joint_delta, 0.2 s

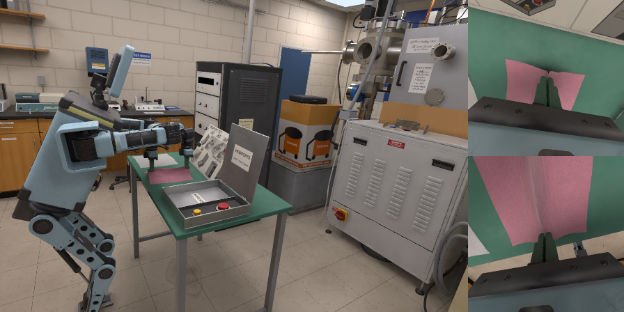R joints 122 -2 -103 103 -86 76 -79, 351 86 52, 0 0 -100, 4 -100 0, 2. L joints 105 20 -82 82 -101 93 -119, 558 90 52, 1 1 -100, 1 -100 -1, 2. Torso joints 418. Base. Camera 131 -1397 625, 43 85 -30, 90 -42 8

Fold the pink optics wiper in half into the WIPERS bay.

R540510550506550541493503 L543497522501534545506498 B500500500
